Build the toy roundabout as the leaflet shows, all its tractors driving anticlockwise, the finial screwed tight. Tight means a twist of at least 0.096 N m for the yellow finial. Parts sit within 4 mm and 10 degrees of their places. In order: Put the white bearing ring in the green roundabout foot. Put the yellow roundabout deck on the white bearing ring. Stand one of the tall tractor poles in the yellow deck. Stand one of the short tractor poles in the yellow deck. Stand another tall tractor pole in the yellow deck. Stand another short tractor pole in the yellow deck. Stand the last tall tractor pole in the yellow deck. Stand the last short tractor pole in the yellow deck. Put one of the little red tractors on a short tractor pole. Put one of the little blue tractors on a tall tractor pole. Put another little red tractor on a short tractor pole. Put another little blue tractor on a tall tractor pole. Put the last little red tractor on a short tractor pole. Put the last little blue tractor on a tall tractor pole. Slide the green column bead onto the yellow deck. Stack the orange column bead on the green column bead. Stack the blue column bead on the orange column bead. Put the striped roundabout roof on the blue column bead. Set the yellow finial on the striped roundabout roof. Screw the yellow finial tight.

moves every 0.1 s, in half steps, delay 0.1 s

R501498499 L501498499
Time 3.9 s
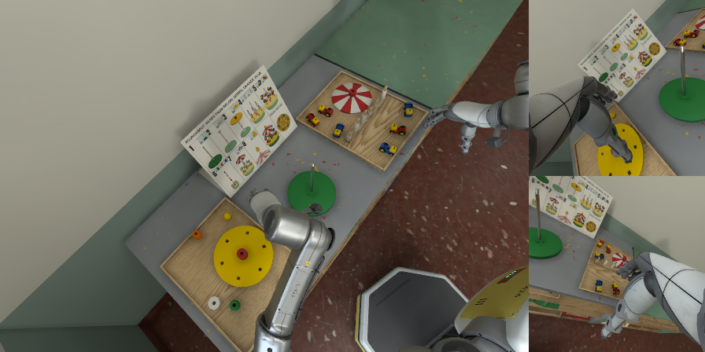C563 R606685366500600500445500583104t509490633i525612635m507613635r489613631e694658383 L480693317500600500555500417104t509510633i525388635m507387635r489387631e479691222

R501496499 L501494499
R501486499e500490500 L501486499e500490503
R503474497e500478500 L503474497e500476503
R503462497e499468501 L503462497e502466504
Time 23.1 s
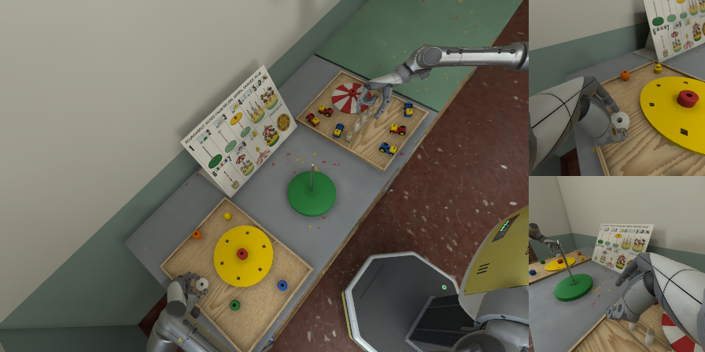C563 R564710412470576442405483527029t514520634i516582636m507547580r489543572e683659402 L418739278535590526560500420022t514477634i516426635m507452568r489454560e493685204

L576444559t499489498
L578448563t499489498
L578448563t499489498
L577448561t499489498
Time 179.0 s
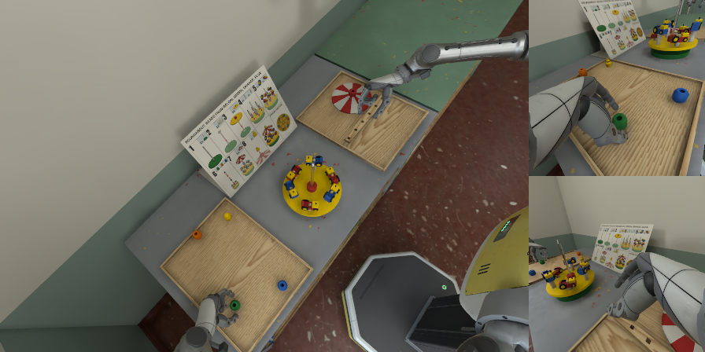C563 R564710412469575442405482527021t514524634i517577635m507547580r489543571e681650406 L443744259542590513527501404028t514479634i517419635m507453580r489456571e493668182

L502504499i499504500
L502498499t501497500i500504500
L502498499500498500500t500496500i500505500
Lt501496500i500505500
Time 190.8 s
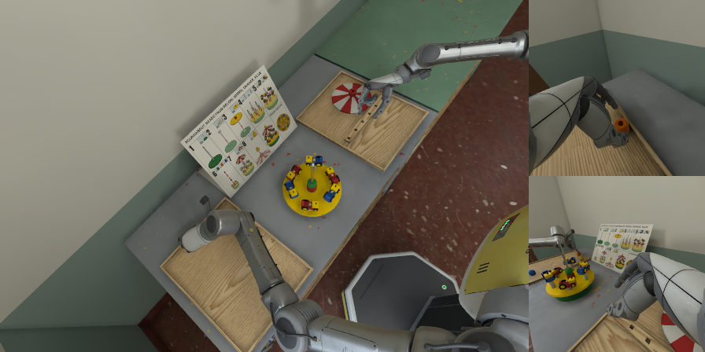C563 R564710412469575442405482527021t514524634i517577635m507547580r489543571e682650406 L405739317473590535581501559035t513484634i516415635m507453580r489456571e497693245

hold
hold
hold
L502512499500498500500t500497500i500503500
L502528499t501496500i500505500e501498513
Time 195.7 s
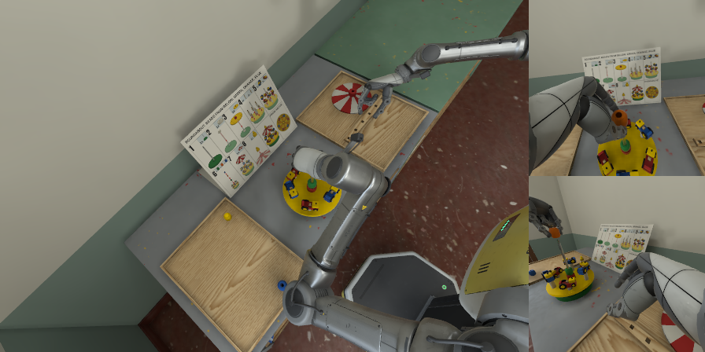C563 R565710412469575442405482527021t514524634i517577635m507547580r489543571e681650406 L511685355517590541592501460016t515473634i516430635m508451568r489453560e502695258

Lt500485496
Lt500485496
Lt500485496
L501500497t500485496
L498504497t500485497
L498510497502500496500t500485497
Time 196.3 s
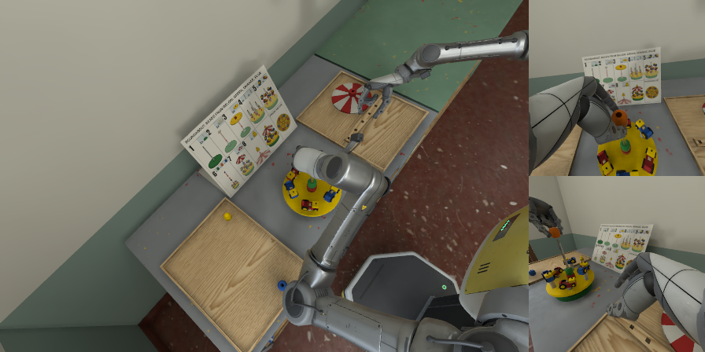C563 R565710412469575442405482527021t514524634i517577635m507547580r489543571e681650406 L511685355517590541592501460016t515473634i516430635m508451568r489453560e502695258

L498518497t500485497
L500522496t500485496e502506485
L500524496t500485496e501506486
L501526497t500485496e503510486
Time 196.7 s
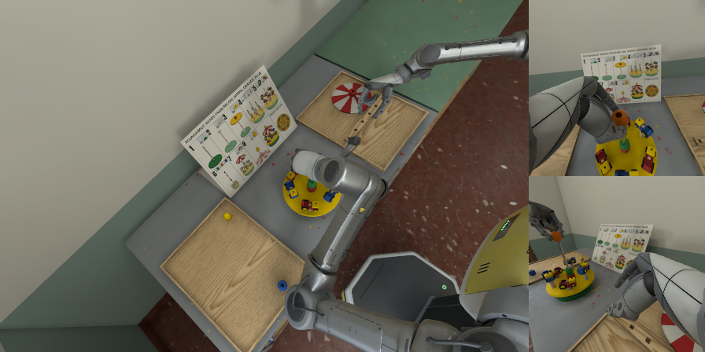C563 R565710412469575442405482527021t514524634i517577635m507547580r489543571e681650406 L511689355518589541592500460016t515473634i516430635m508451568r489453560e503697256

L501542497t500485496e511518479
L501562497t500485496e516524469
L501578497t500485496e521528461
L501584495t500485497e523528460
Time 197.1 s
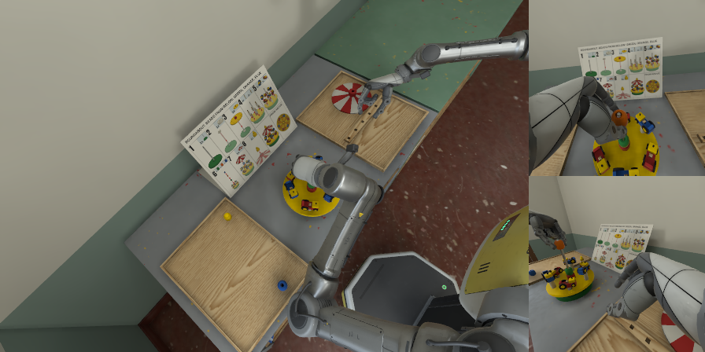C563 R565710412469575442405482527021t514524634i517577635m507547580r489543571e681650406 L511700355518589541592500460016t515473634i516430635m508451568r489453560e506702249

L500578496t500485497e521524466
L500568496t500485497e518520472
L501546497t500485496
L501528497t500485496
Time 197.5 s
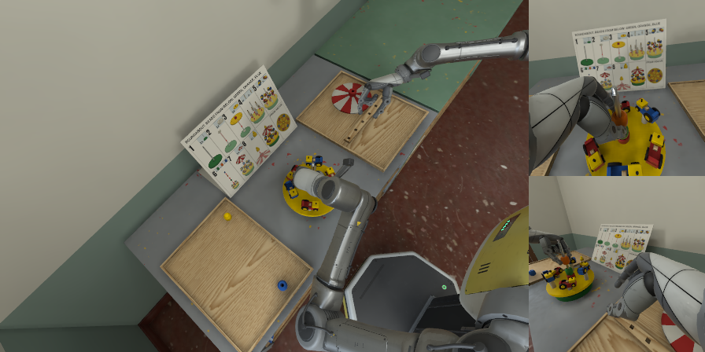C563 R565710412469575442405482527021t514524634i517577635m507547580r489543571e681650406 L511717355518589541592500460016t515473634i516430635m508451568r489453560e510706242

L501510497t500485496
Lt500485496
Lt500485496
Lt500485496
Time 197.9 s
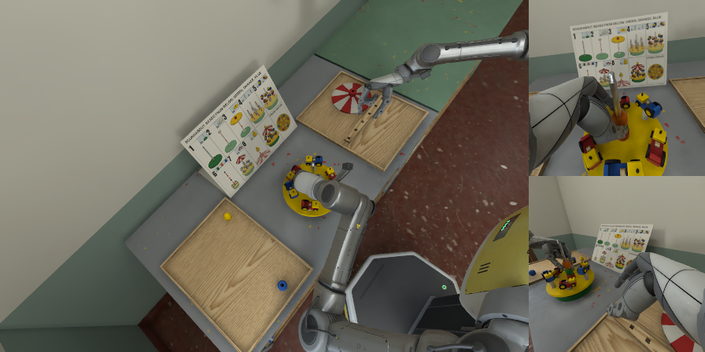C563 R565710412469575442405482527021t514524634i517577635m507547580r489543571e681650406 L511719355518589541592500460016t515473634i516430635m508451568r489453560e511707242

Lt500488497i502512497
Lt500495499i501505499
Lt500501500i500499500
hold
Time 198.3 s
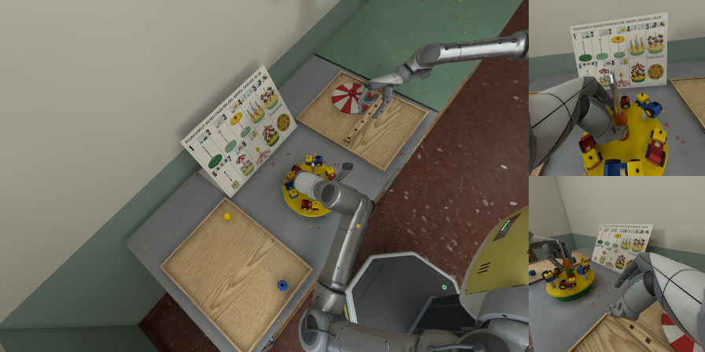C563 R565710412469575442405482527021t514524634i517577635m507547580r489543571e681650406 L511719355518589541592500460018t515474634i516429636m508451568r489453560e511707242

Lt500501500i500499500
hold
L500498496t500502500i500498500
L493492485t499506500i500492500m500501503r500501503
L488484472t499508500i500489500m500502507r500501505
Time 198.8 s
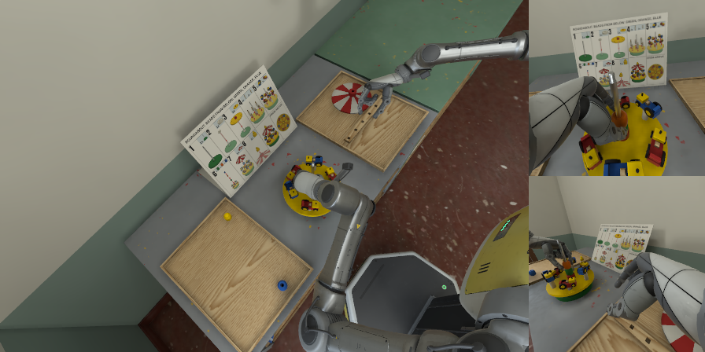C563 R565710412469575442405482527021t514524634i517577635m507547580r489543571e681650406 L511719355518589541592500460021t514476634i516427636m508451568r489453560e511707241

L482466455t499509500i500488500m499502508r500501506
L476450442500504500500t499505500i500493500m499501508r500501506
L470454424500514500500t500502500r500501505e457470430
L464474410498522501500m500499504r500502504e454462397
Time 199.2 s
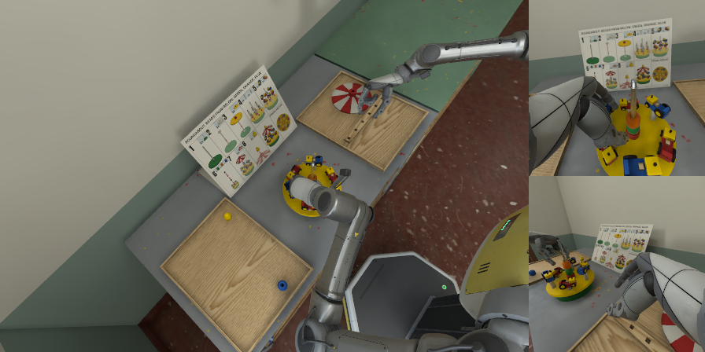C563 R565710412469575442405482527021t514524634i517577635m507547580r489543571e681650406 L506711345519589541591500458034t513485634i516415636m507454577r489455568e505703230

L461498402500530500500e465458374
L463518401500534500500r500501502e477452362
L466532401500534500500e485442364
L465540404500534500500e491432370
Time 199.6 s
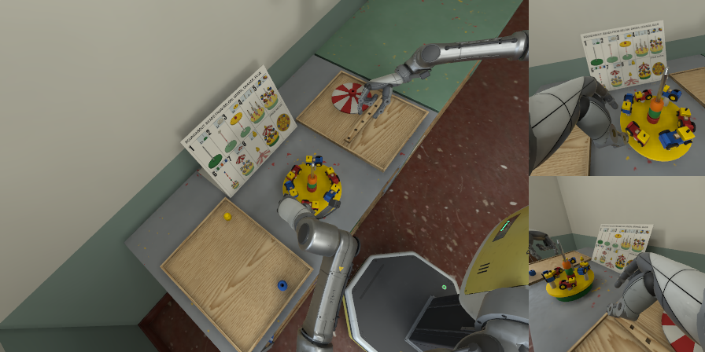C563 R564710412469575442405482527021t514524634i517577635m507547580r489543571e681650406 L499712324527590536579501439035t513485634i516414636m507453580r489456571e500693202

L466542406500534500500e492424383
L464542407500532500500e490412396
L464544407500532500500e488404411
L466542406502534499500
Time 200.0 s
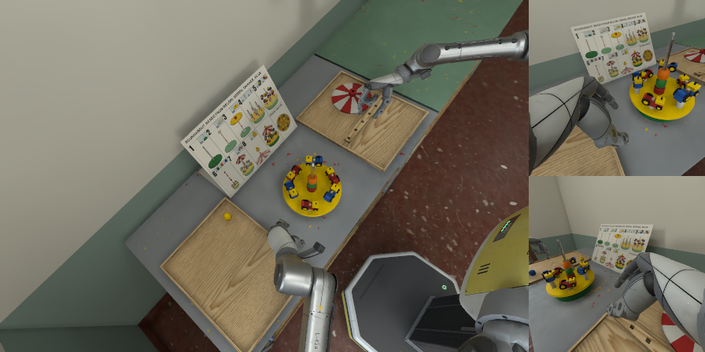C563 R564710412469575442405482527021t514524634i517577635m507547580r489543571e681650406 L492721304534590528562501421035t513485634i516414636m507453580r489456572e498675179

L466542406502534499500
L465542404500534500500
L465544409500532500500
L465544416500528500500
